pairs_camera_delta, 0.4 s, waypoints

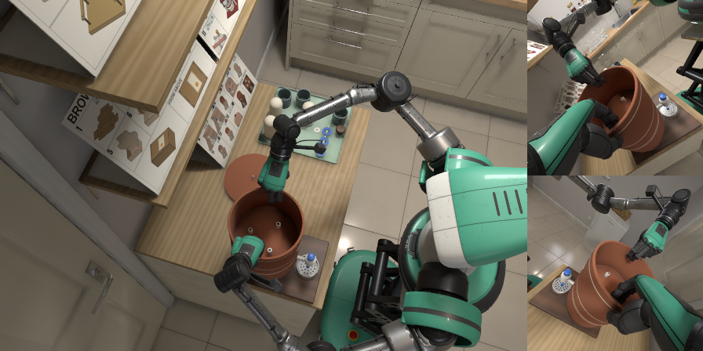R 43 50 1348, 1 44 90, -33 85 -41, 9, tips 15 37 124, 24 62 125, 6 61 125, -10 43 56, -22 41 51. L -25 230 1257, 0 43 90, -32 86 -41, 9, tips 15 -38 124, 23 -62 125, 7 -61 125, -10 -43 55, -22 -42 51. Base. Camera 1556, 0 -43 -90

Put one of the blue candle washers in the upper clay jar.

R: position x=+0 y=-9 z=-21 grip=+15 thumb thumb_x=+0 thumb_y=-10 thumb_z=+0 index index_x=-1 index_y=+5 index_z=+0 middle middle_x=+0 middle_y=+6 middle_z=+0 ring ring_x=+0 ring_y=-2 ring_z=+6 little little_x=+1 little_y=-2 little_z=+7 | L: position x=-1 y=-10 z=-20 grip=+15 thumb thumb_x=+0 thumb_y=+10 thumb_z=+0 index index_x=+0 index_y=-5 index_z=+0 middle middle_x=-1 middle_y=-5 middle_z=+0 ring ring_x=+0 ring_y=+4 ring_z=+6 little little_x=+1 little_y=+2 little_z=+5 | base forward=+0 left=+0 turn_left=+0.0
